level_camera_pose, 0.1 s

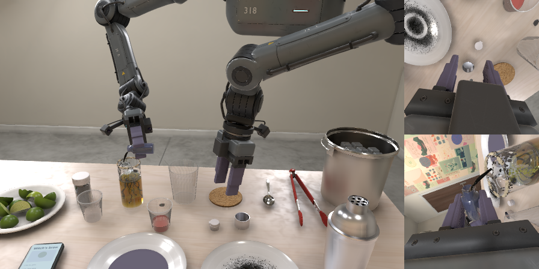R -166 362 744, 27 26 -93, 2 96 27, 29. L 57 403 637, -17 98 -8, -42 0 91, 48. Base. Camera 545, 0 40 92, 100 0 0
R458590436527526407502596527029 L514601409483598492458500591048 B500500500

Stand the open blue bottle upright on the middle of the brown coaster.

R458590436527526407502596527000 L517594407476596489458500591048
